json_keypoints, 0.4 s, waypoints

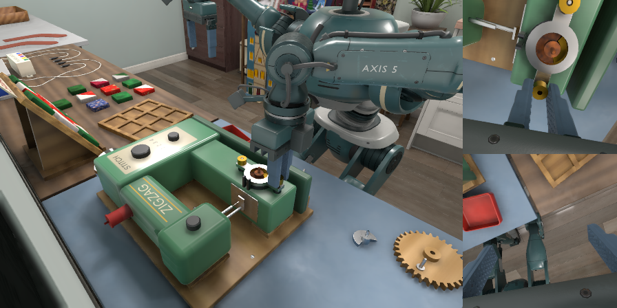R 347 -230 236, 0 0 -100, 0 -100 0, 110. L 446 247 136, 0 1 -100, -97 -26 -1, 18. Base. Camera 723 543 471, -42 -69 -58, -85 53 -1
{"right": {"points": [347.1, -229.9, 356.4, 347.0, -164.9, 236.4, 347.1, -294.9, 236.4]}, "left": {"points": [445.4, 246.3, 255.8, 427.7, 242.2, 135.7, 464.0, 252.1, 135.9]}, "base": [0.0, 0.0, 0.000]}

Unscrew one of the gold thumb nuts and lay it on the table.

{"left": {"points": [426.1, 249.6, 283.6, 416.2, 250.6, 163.6, 436.2, 250.1, 163.6]}, "base": [-0.1, 0.0, 0.000]}
